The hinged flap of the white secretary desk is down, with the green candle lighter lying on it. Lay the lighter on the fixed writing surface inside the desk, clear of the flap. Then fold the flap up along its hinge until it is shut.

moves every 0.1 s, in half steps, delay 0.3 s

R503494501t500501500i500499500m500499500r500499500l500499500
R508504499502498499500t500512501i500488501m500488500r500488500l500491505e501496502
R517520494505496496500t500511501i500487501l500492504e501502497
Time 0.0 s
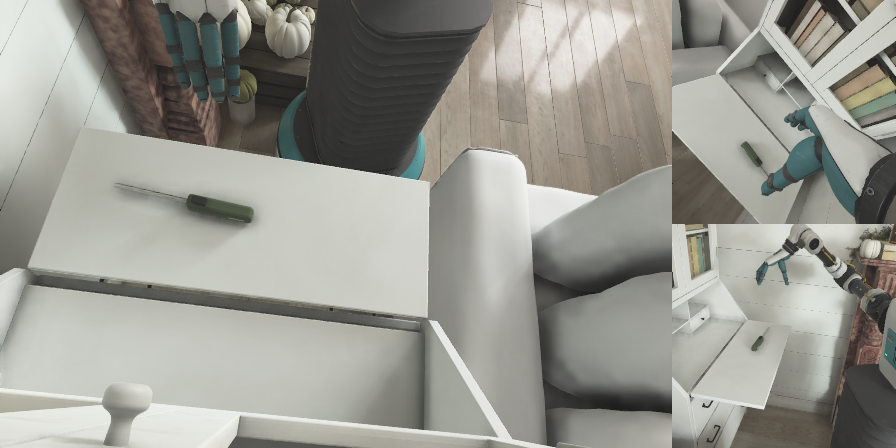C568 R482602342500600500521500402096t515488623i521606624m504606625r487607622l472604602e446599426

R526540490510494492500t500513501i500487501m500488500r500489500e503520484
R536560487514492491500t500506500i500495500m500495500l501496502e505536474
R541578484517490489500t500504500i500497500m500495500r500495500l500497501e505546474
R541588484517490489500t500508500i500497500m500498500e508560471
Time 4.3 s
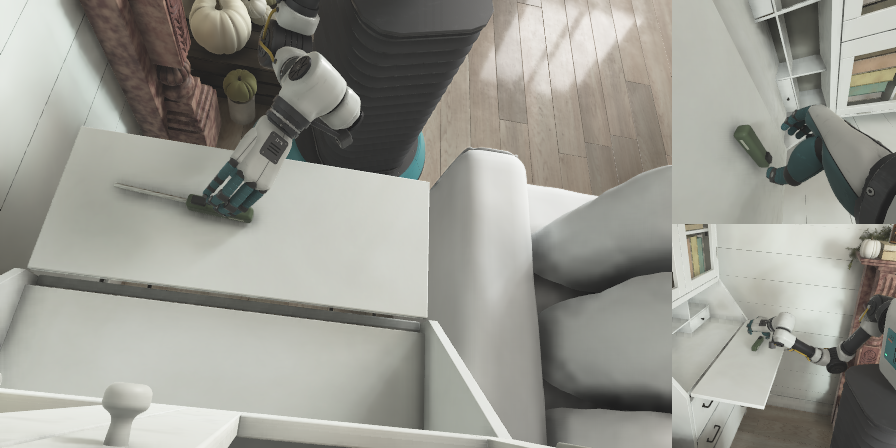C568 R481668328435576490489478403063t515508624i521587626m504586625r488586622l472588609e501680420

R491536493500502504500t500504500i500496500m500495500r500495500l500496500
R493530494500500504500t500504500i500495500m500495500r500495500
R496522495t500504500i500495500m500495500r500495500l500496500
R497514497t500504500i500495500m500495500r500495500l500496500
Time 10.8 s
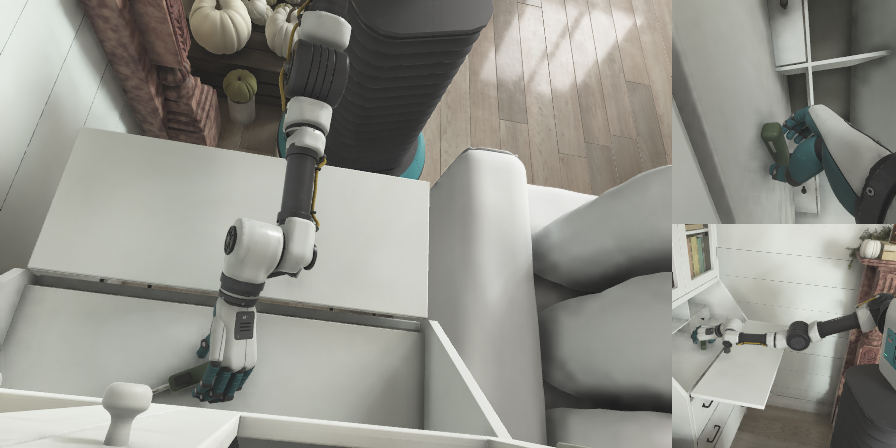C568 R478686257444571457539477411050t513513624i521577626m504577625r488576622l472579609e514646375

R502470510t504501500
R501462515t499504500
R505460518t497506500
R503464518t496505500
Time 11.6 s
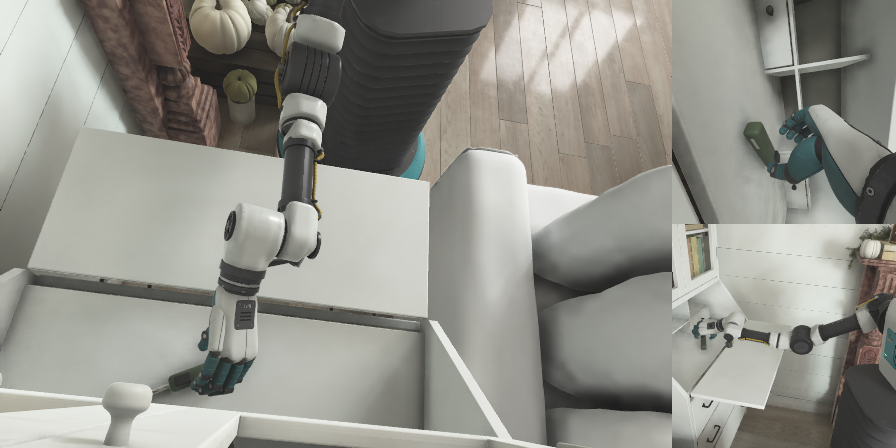C568 R478678260444571457539477411047t516515624i521577626m504577625r487577622l473579609e512652379

hold
hold
R512494508496498495500
R525492516491496488500
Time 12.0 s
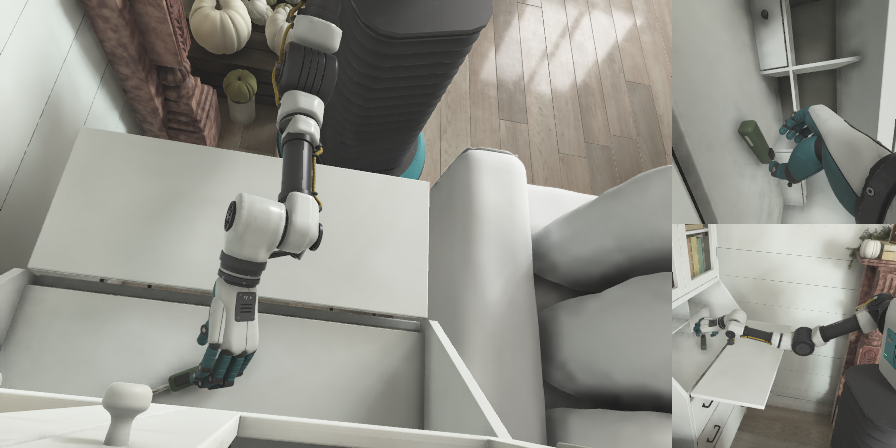C568 R479675262444571457539477411046t515516624i521577626m504577625r487577622l473579609e511654381

R539492530487494482500
R552490540484492474500
R562490549483490468500
R566488556483488466500
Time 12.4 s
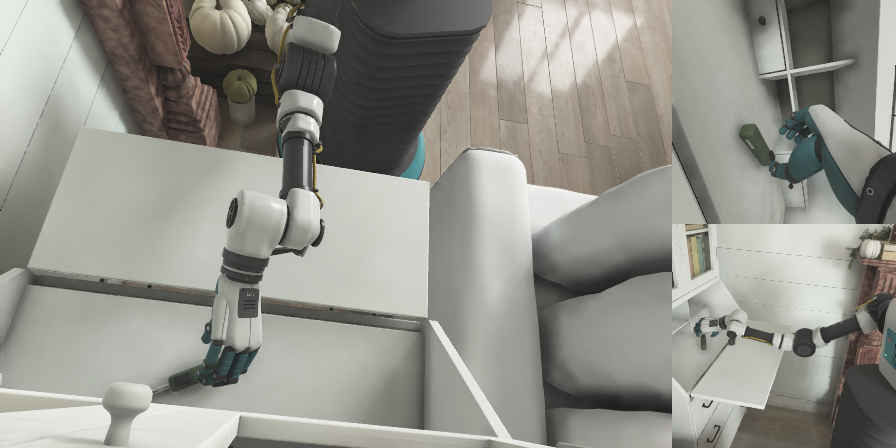C568 R481675263447572455539473412046t515516624i521577626m504577625r487577622l473579609e510656383

R566488561483486466500
R565488563485484465500
R564490568485484467500
R563492570487484466500
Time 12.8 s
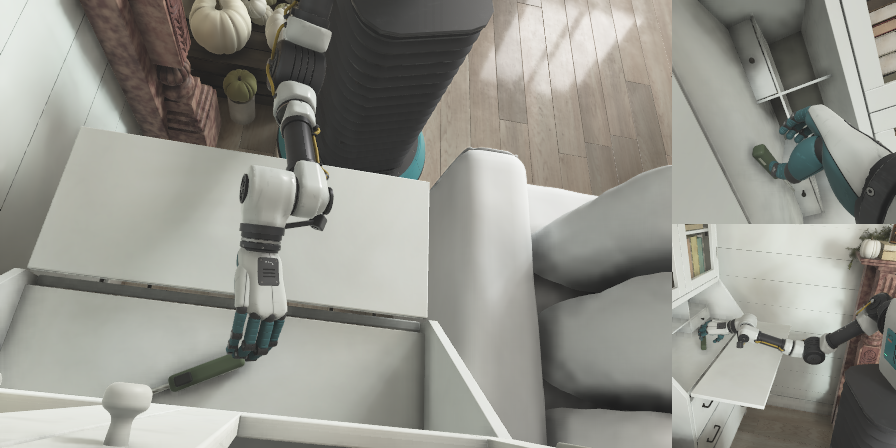C568 R494673272466575443537455419046t515516624i521577626m504577625r487577622l473579609e506668395

R562494573488482464500
R561492575488482464500
R558494579489482466500
R556496579491484465500
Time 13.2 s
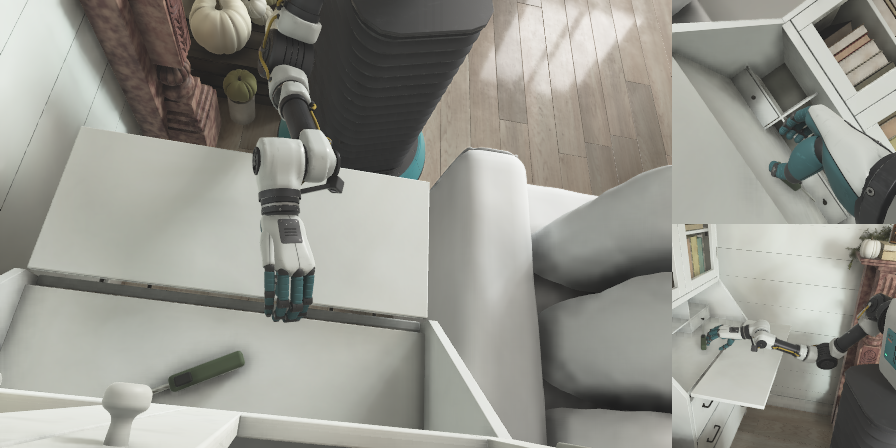C568 R508672285491573432533438429046t515516624i521577626m504577625r487578622l473579609e501676410

R552496581490484463500
R551498583492484462500
R546498587492484462500
R540498588492486462500
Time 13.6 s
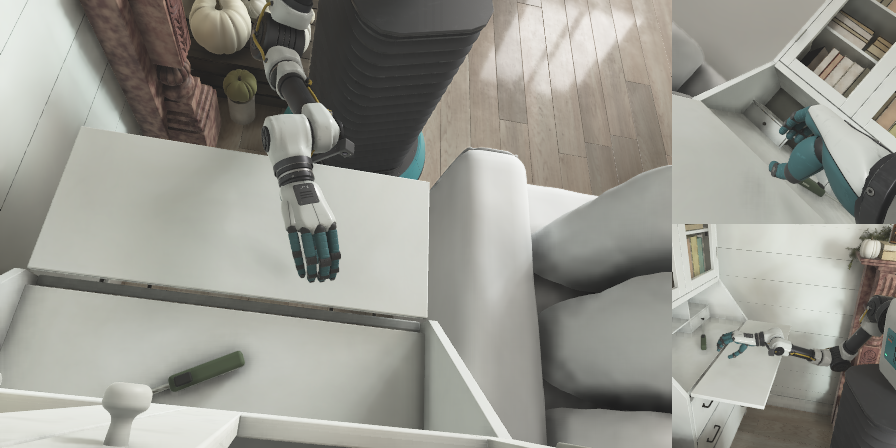C568 R520671299515567427525427437046t515516624i521577626m504577625r487578622l473579609e496681426

R532500590494490462500
R524500591494492462500
R514500593494494462500
R504502595496498461500
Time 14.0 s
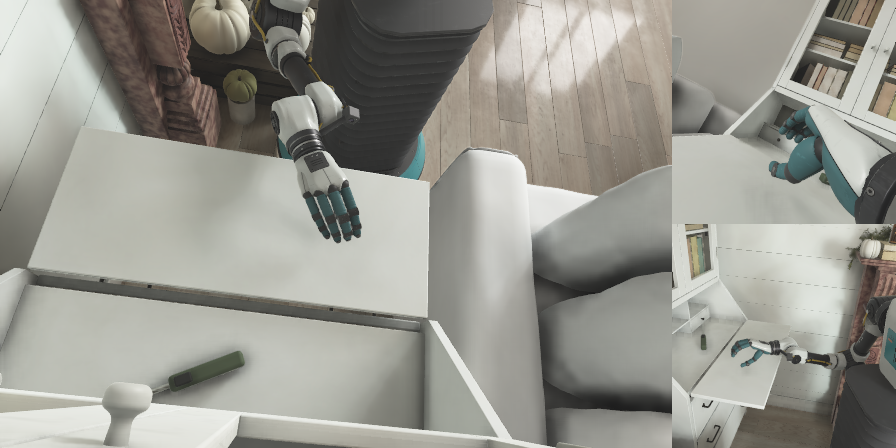C568 R532670318542553426508417445046t515516624i521577626m504577625r487578622l473579609e495683443

R493508595496502461500
R484512592498504460500
R473516587500506460500
R467520581502510461500
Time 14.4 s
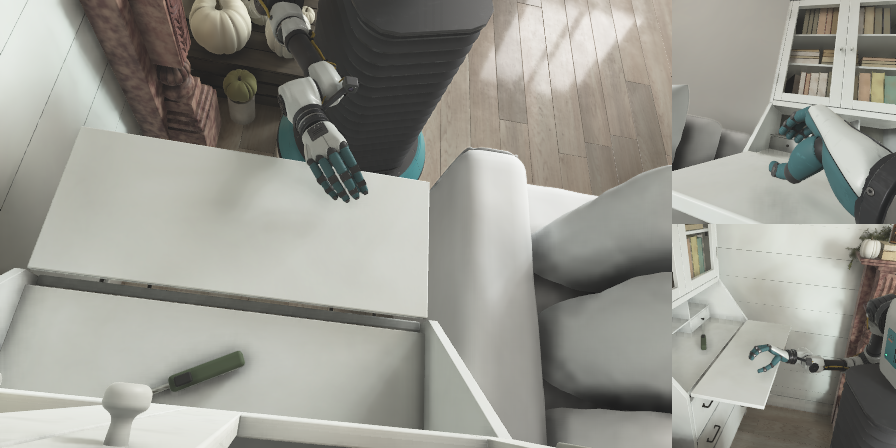C568 R536670338557536426486416448046t515516624i521577626m504577625r487578622l473579609e496682463

R460522575503514463500
R455524566505514464500
R451528557506516466500
R451530546506516466500
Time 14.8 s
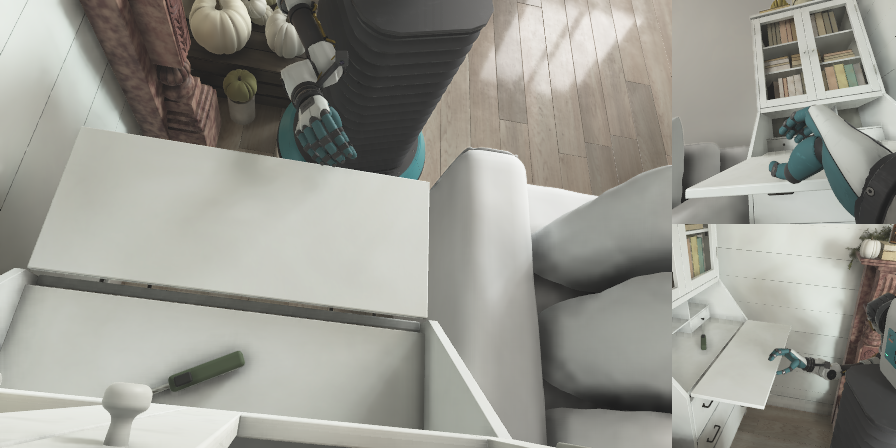C568 R532673354561520424463421450046t515516624i521577626m504577625r487578622l473579609e497676482

R451532534504518464500
R450532521504518464500
R451532512502518465500
R454532503502518465500
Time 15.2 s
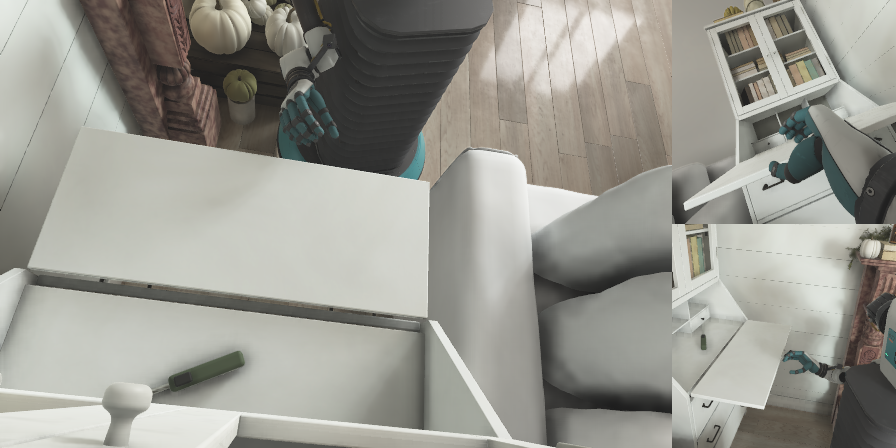C568 R520678369555505417436438454046t515516624i521577626m504577625r487578622l473579609e497669494

R456534496499518464500
R457534488499520464500
R461532481497520465500
R462528474495520465500
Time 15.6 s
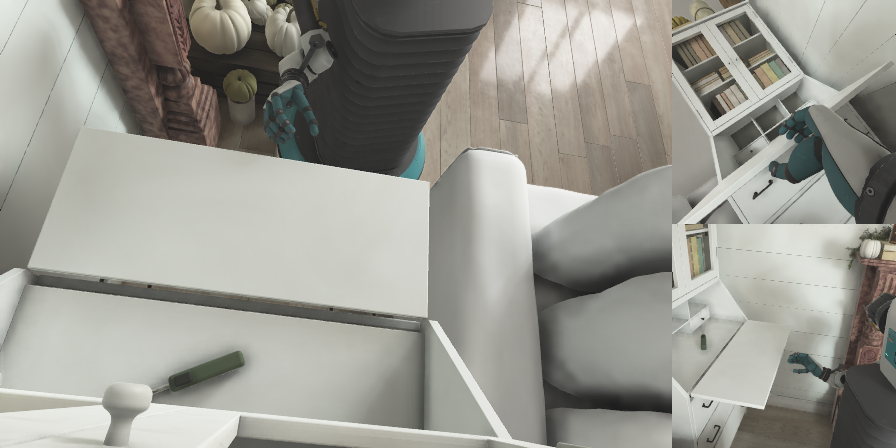C568 R509685372544493410417458463046t515516624i521577626m504577625r487578622l473579609e497668494

R465526464494520466500
R468524456492520467500
R473520446492520467500
R477516440491520469500
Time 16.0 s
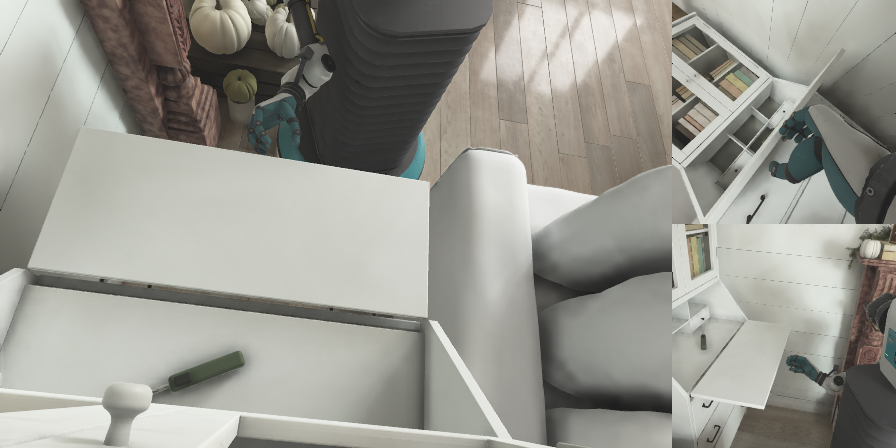C568 R499692368527481406405481476046t515516624i521577626m504577625r487578622l473579609e499673489

R484510442490520474500
R489506449491518476500
R493502460494514479500
R496498472495508487500
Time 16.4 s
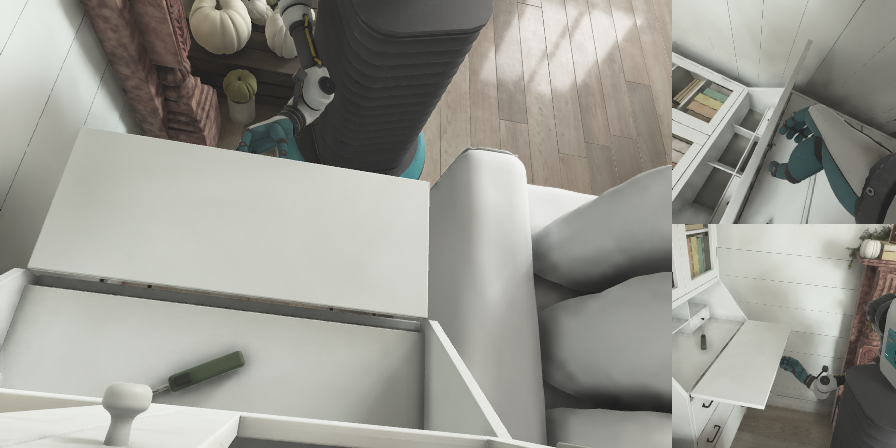C568 R493696359510471405401501489046t515516624i521577626m504577625r487578622l473579609e501680476

R497498486498504494500
hold
hold
R503496503500500500500
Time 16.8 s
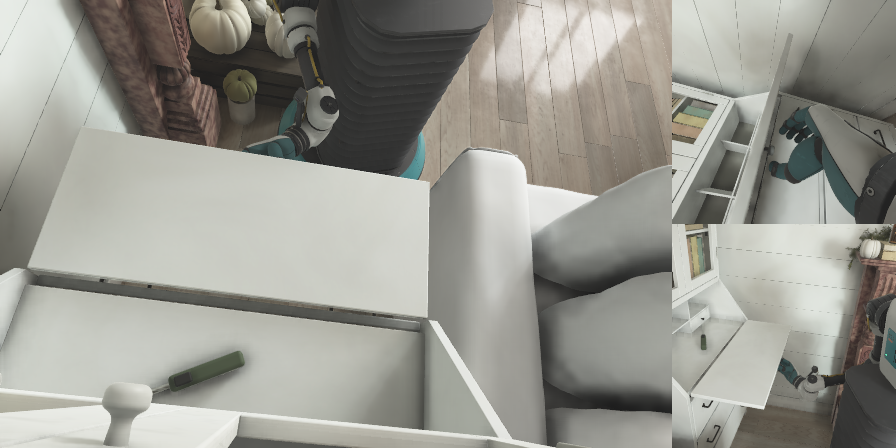C568 R489697349493465407402517500046t515516624i521577626m504577625r487578622l473579609e505684465

hold
R503492501t500503500i499498500m500499500r500497500l500497500
R504482499t501512498i499493499m500497499
R506472500t500504500i500497500m500499500
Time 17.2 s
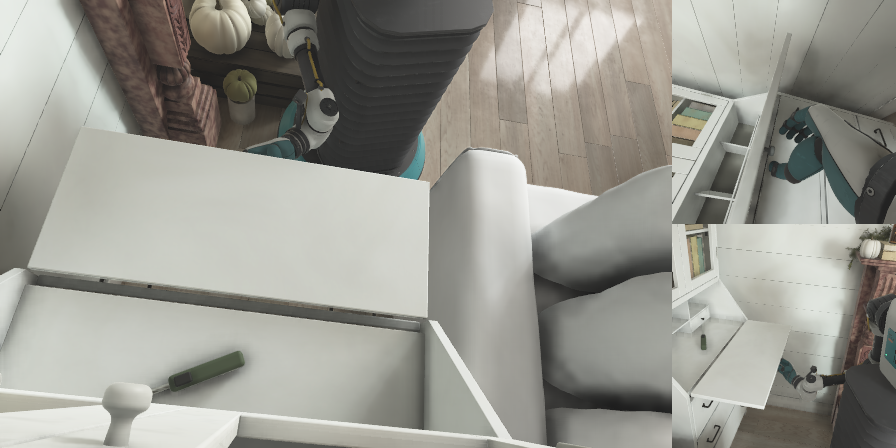C568 R489697348493464407402518501046t515516624i521577626m504577625r487578622l473579609e505684465

R506470500t501514497i500492498m500495499
R506466500498502501500t500501500i500499500m500499500
R504460499t500496501i500501500m500499500
R503442497495502504500t503491502
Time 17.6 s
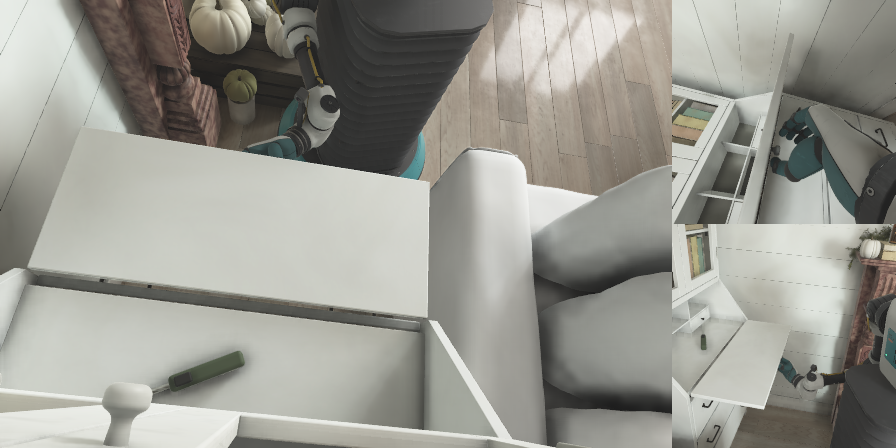C568 R490695348492464407402518501037t515522624i521573625m504575625r487575622l473577609e504684465

R503420490494502507500t505489502i502504501
R503404484494504507500t506490502i502505501
R502396476495504508500t507491501
R501392468493504511500t508492501i502506501
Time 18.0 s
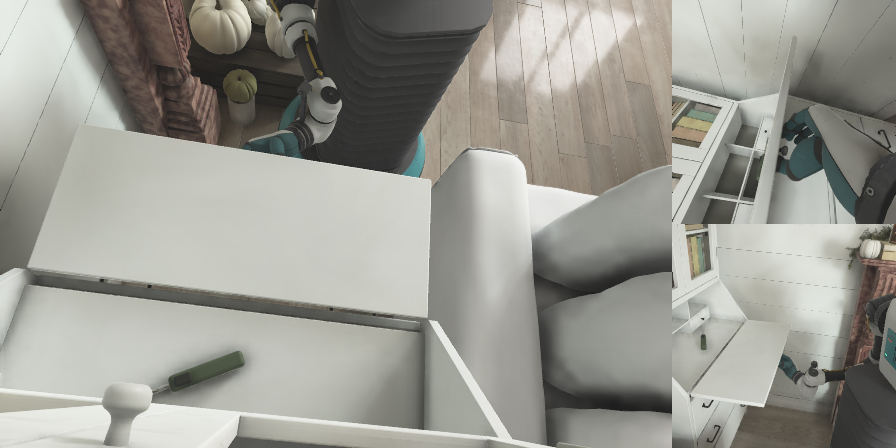C568 R490688348491464407402518502031t511526623i520570624m504574625r487575622l473577609e502683466

R500394460495504510500t509492501
R497396454497504508500i503505501
R497400448498502507500t508495501i503505501
R499406441503502507500t505498501i501502501
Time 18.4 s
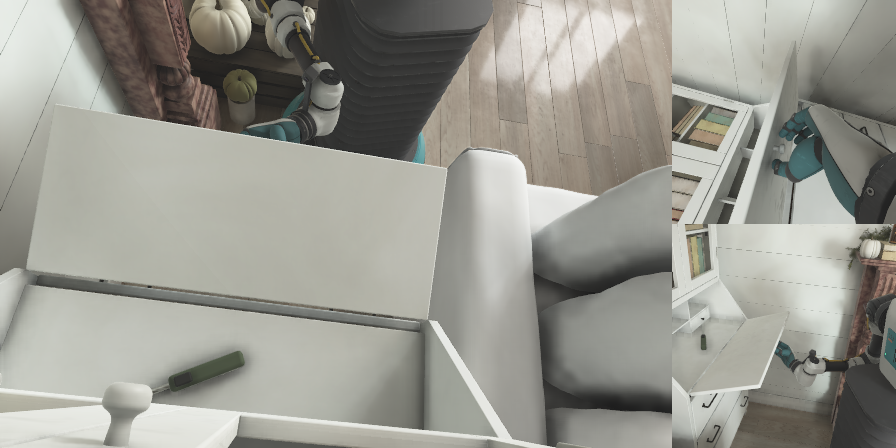C568 R490670344491462408401513505038t512520624i520572625m504574625r487575622l473577609e495682461

R498408432505504509500t502507499i500497500m500499500
R496414427507504506500t501513498i499493499m500498500
R494424423510502505500t501516497i500491498m500497499
R495438425514500503500t501511498i500493499
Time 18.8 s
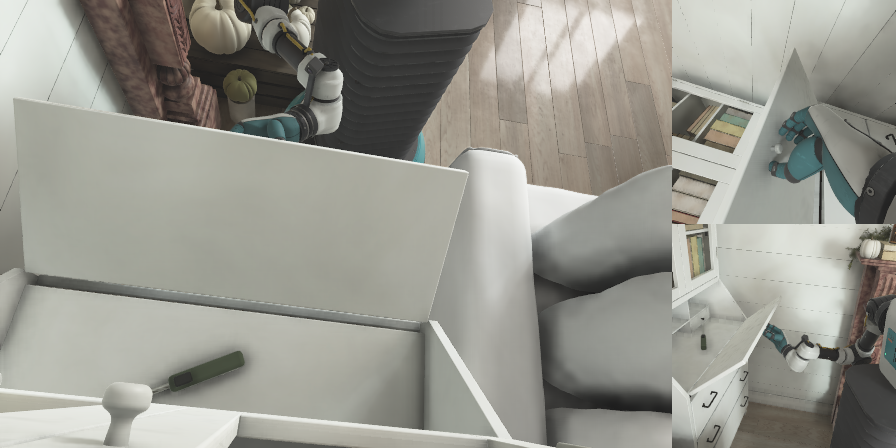C568 R489652334490462408401508507043t515516625i522576626m504574625r487575622l473577609e486679446

R495450431516500503500t500503500i500497500m500499500
R496464446516500503500t500499501m500499501r500492500l500492500
R497474458511500502500t500498501r500491500l500491500
R499482475507500502500
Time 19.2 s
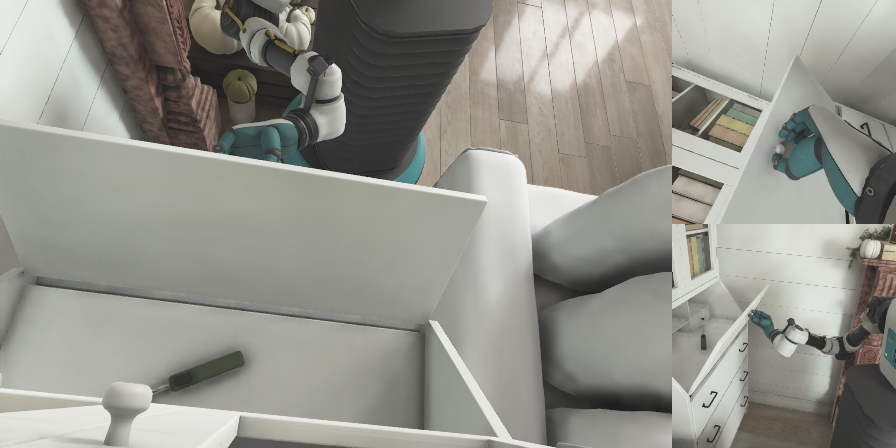C568 R487639321489467406401504510028t516528623i521571625m504572624r487575622l473577609e482674428

R500490489504500500500m500499500r500496500l500496500
Rt500497501
hold
Rr500499500l500499500
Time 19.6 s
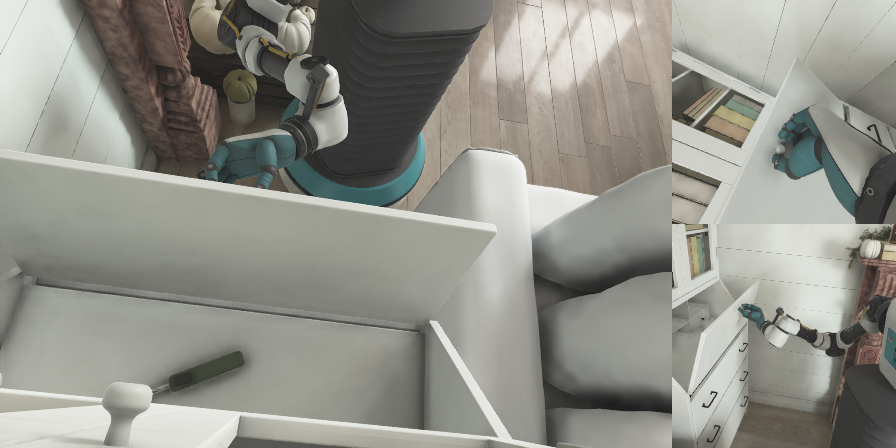C568 R486633310489476404401502511027t515528623i520569625m504570625r487567622l472569609e482670419

R503500501t500491500i501504500m500504500r500509500l500509500
Rt500490500
Rt500490500
Rt500492501
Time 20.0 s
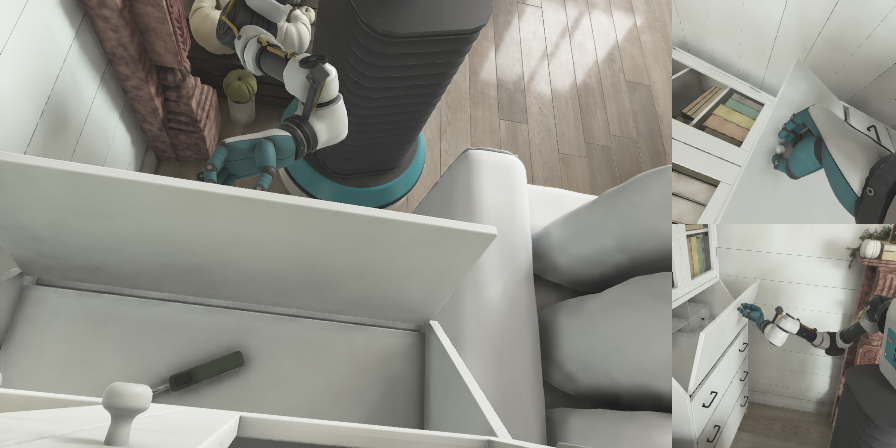C568 R486633309489477403401502511027t515527624i520569625m504570625r487565622l472567609e481670419

R501494497t500503501i500497500m500495500r500494500l500495500
R502490489504500499500t500505500m500495500r500494500
R503486480506500500500t500506500i500497500r500494500l500495500
R503486475508500499500t501506500i500497500m500495500r500494500l500495500
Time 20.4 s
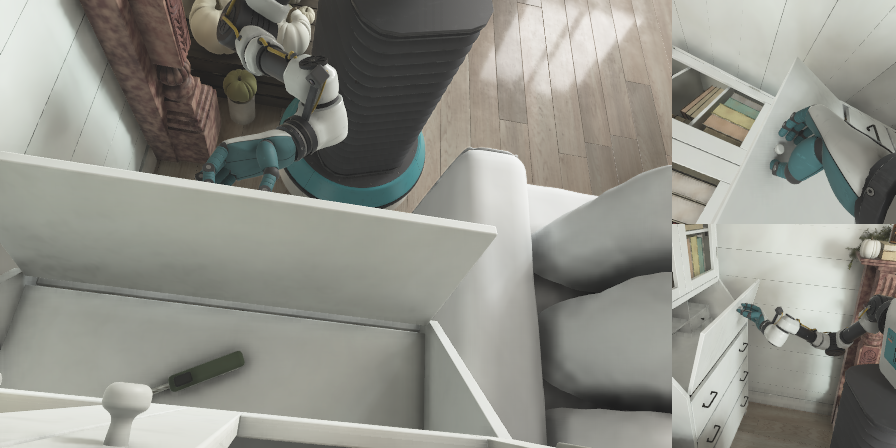C568 R486633309489477403401502511040t515519624i521573625m504574625r487574622l472575609e482670419

R503486475508500499500i500497500m500495500r500494500l500495500
R500486477508502499500t501505500i500497500r500494500l500495500
R500488477508502499500t501505500i500497500m500495500r500494500l500495500
R500488477508500499500t501506500i500497500m500495500r500494500l500495500
